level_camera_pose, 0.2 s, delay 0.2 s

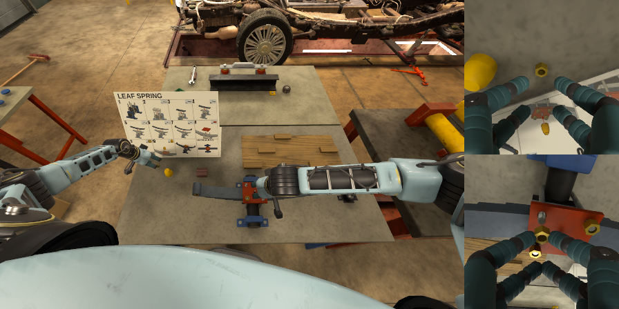R 112 594 233, -5 95 29, -98 0 -19, 11, tips 19 -13 130, 19 14 130, -19 6 128, -19 -6 127. L -375 723 430, 18 93 31, -87 0 49, 25, tips 18 21 131, 19 -21 131, -19 -20 131, -19 21 131. Base. Head 12 57. Camera 775, 0 84 54, 100 0 0
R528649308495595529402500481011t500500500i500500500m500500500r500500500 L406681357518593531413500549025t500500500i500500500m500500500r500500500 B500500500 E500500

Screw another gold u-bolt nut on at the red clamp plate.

R528649307494596529402500480000t500507497i503487495m500495498r500504498 E499500
